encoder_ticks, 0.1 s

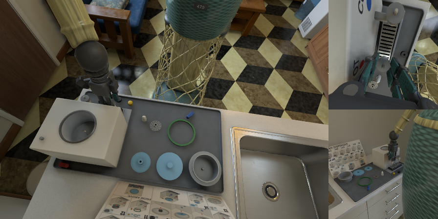R joints 137 25 12 119 118 30 138, 646 -265 141, 6 1 -100, -100 -3 -6, 32. Torso joints 811. Base. Camera 919 -3 708, -46 -6 -88, -24 97 6
3605,2336,2189,3406,3387,2386,3613,32,811,0,0,2048

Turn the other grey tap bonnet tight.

3607,2333,2184,3407,3400,2379,3647,28,811,0,0,2048
